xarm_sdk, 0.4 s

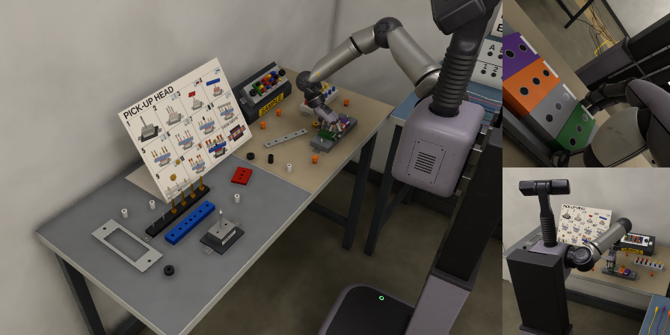R 407 -215 886, -1 0 -100, -100 8 1, 54, tips 13 5 104, 20 72 106, 6 72 105, -8 36 47. Base. Camera -48 1016 1833, 40 -64 -65, -85 -53 0
arm.set_servo_cartesian([407.1, -214.9, 885.9, 179.3, 0.1, -94.8])
arm.set_gripper_position(572)
arm.move_thumb(13.0, 4.9, 104.5)
arm.move_index(19.7, 71.8, 105.5)
arm.move_middle(5.6, 71.7, 105.3)
arm.move_ring(-8.4, 35.7, 46.8)
base.move(0.0, 0.0, 0.0)

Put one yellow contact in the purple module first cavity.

arm.set_servo_cartesian([407.3, -214.8, 899.8, 179.3, 0.1, -94.8])
arm.set_gripper_position(657)
arm.move_thumb(13.0, 1.2, 104.5)
arm.move_index(19.6, 76.7, 105.5)
arm.move_middle(5.6, 76.6, 105.3)
arm.move_ring(-8.3, 33.6, 54.4)
base.move(-0.1, -0.1, 0.0)
